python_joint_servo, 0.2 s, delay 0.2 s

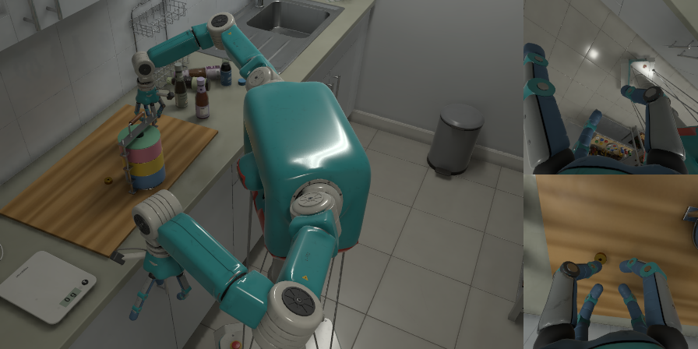R joints 53 94 -70 91 98 -71 -10, 397 -568 102, 0 -1 -100, 94 33 -1, 38, tips 0 -26 123, 26 0 123, 0 25 123, -25 0 123. L joints 78 87 -52 119 -70 101 5, 363 344 300, 0 0 -100, 67 -74 0, 43, tips 0 28 123, 96 0 109, 0 -28 123, -96 0 108. Torso joints 523. Base. Camera 319 1006 1167, -16 -74 -66, -98 19 2
right.servo_j([0.928, 1.642, -1.219, 1.594, 1.719, -1.235, -0.178])
right.gripper.move(0.038)
right.move_thumb(0.000, -0.026, 0.123)
right.move_index(0.026, 0.000, 0.123)
right.move_middle(0.000, 0.025, 0.123)
right.move_ring(-0.025, 0.000, 0.123)
left.servo_j([1.356, 1.516, -0.913, 2.073, -1.215, 1.765, 0.090])
left.gripper.move(0.043)
left.move_thumb(0.000, 0.028, 0.123)
left.move_index(0.096, 0.000, 0.109)
left.move_middle(0.000, -0.028, 0.123)
left.move_ring(-0.096, 0.000, 0.108)
torso.move(0.523)
base.move(0.000, 0.000, 0.000)

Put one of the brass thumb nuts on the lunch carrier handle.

right.servo_j([0.854, 1.607, -1.239, 1.505, 1.725, -1.161, -0.277])
right.move_thumb(0.000, -0.026, 0.124)
right.move_middle(0.000, 0.026, 0.123)
right.move_ring(-0.026, 0.000, 0.123)
left.servo_j([1.356, 1.516, -0.913, 2.075, -1.214, 1.765, 0.090])
left.move_middle(0.000, -0.029, 0.123)
left.move_ring(-0.096, 0.000, 0.109)
